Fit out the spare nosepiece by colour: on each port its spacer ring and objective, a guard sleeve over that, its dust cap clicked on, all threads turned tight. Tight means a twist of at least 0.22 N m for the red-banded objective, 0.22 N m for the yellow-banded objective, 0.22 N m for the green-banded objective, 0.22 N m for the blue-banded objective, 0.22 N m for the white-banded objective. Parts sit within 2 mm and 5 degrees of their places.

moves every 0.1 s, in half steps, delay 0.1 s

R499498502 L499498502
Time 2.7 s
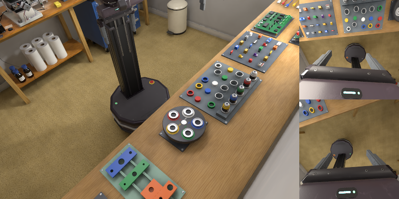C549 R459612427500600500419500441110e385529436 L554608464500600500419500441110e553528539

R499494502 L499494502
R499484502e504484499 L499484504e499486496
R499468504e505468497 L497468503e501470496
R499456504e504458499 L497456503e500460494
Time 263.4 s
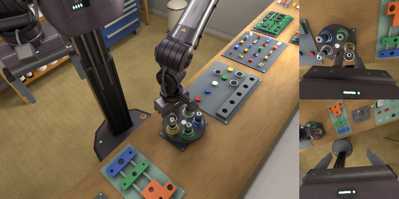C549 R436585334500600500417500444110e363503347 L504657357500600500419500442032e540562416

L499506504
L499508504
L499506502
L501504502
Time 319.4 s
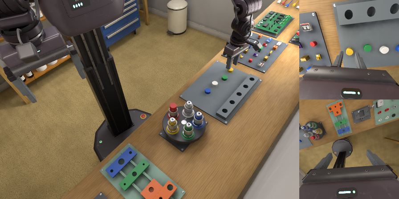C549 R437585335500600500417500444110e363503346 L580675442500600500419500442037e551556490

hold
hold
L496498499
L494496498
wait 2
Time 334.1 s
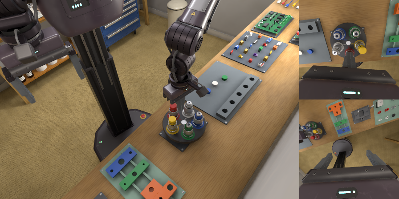C549 R436585334500600500417500444110e363503347 L513653368500600500419500442003e547557425

L571500580e534486588
L570498579e527490590
L570498579e519492588
L571500580e513494591
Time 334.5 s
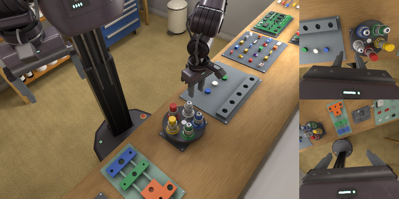C549 R437585335500600500417500444110e363503346 L530652385500600499419500442037e555555446

L570500579e507490589
L570500579
L570500579
L570498577
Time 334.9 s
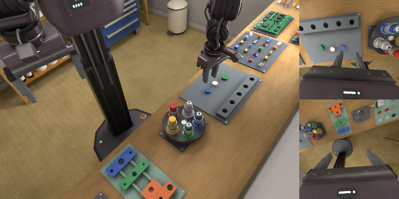C549 R437585335500600500417500444110e363503346 L546653403500600499419500442037e556553467

L569498575
L565500572
L555506565
L547514554
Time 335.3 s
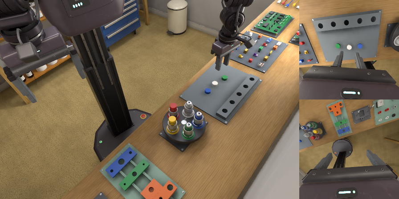C549 R437585335500600500417500444110e363503346 L561653419500600499419500442037e553552485

L538534544
L526554532
L516566519
L508566510500500500500
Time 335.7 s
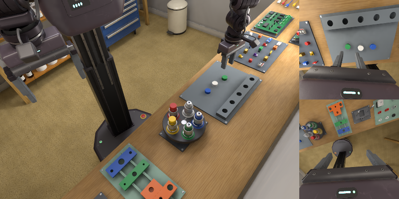C549 R437585335500600500417500444110e363503346 L569663428500600500419500442037e551554489

L500556506e511510468
L498542501
L498522499
L497510503
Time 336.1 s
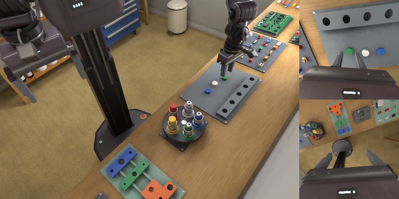C549 R437585335500600500417500444110e363503346 L570674429500600500419500442037e553556484

L498502501
hold
hold
L498498499
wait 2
L496498499
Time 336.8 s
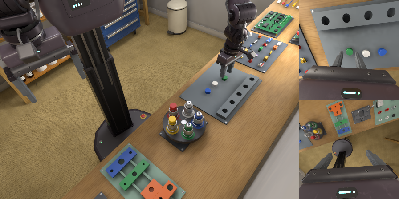C549 R437585335500600500417500444110e363503346 L570675429500600500419500442037e553557483

L494498498
hold
hold
hold
L498516501
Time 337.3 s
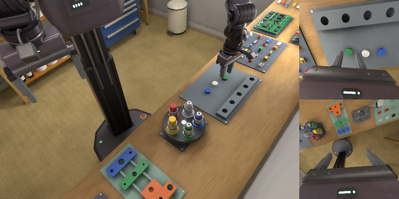C549 R437585335500600500417500444110e363503346 L570675428500600500419500442037e553557483

L498532501
L498530501
L498518499
L496508501
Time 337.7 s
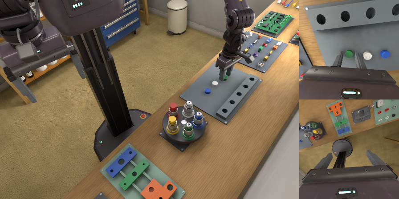C549 R437585335500600500417500444110e363503346 L570681429500600500419500442037e554559480

hold
hold
L498496501500500500463
hold
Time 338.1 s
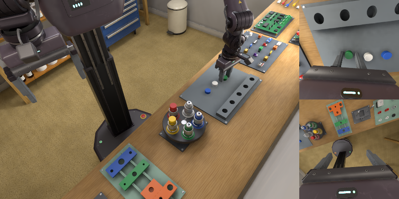C549 R437585335500600500417500444110e363503346 L570682429500600500419500442037e554559479

L498498499
hold
hold
L498498501
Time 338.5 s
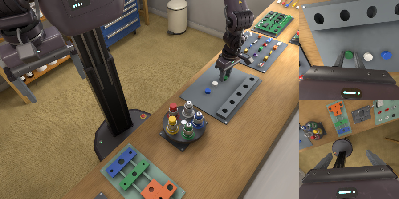C549 R437585335500600500417500444110e363503346 L570682429500600500419500442025e554559479

hold
hold
L498488499
L497472497
L489444489
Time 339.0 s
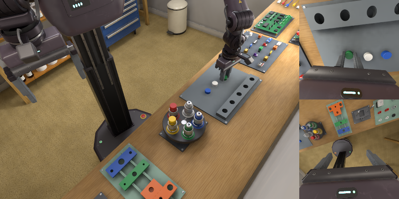C549 R437585335500600500417500444110e363503346 L570681429500600500419500442025e554559480

L481420478
L471410461
L460414448
L455424436e511484466
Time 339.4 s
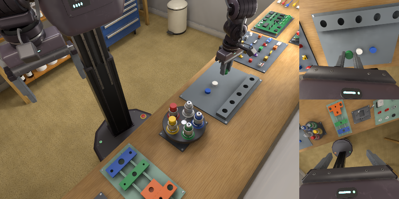C549 R437585335500600500417500444110e363503346 L566666423500600499419500442025e553555484

L451436429e514486450
L447454421e516488434
L440472417
L438486415
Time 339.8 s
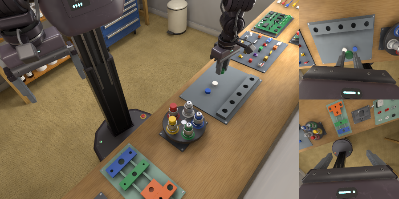C549 R437585335500600500417500445110e363503346 L556652407500600500419500442025e555552475

L439496413
L439500413
L439498413
L438498415e482502400
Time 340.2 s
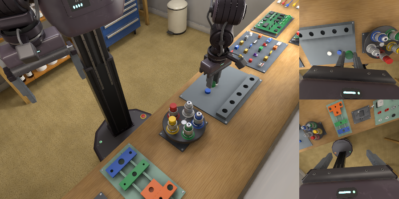C549 R437585335500600500417500444110e363503347 L543650388500600500419500442025e556553454

L438498415
L442498416
L445498421
L449498430
